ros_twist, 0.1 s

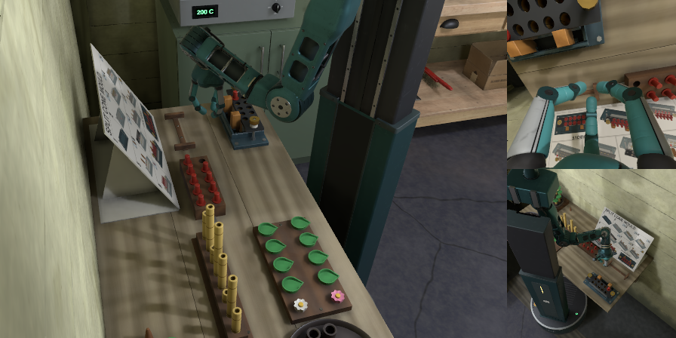R 106 -356 943, -1 0 -100, 93 36 -1, 19, tips 0 -18 152, 16 9 153, -15 9 152. Base. Camera 910 544 1741, -57 -51 -64, -70 71 6

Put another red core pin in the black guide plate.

twist: {linear: {x: 0.201, y: 0.094, z: 0.000}, angular: {x: 0.01, y: 0.03, z: 0.61}}
gripper: {position: 0.019}
thumb: {thumb_x: 0.000, thumb_y: 0.000, thumb_z: 0.000}
index: {index_x: 0.000, index_y: 0.000, index_z: 0.000}
middle: {middle_x: 0.000, middle_y: 0.000, middle_z: 0.000}
cmd_vel: {linear: {x: 0.000, y: 0.000}, angular: {z: 0.00}}
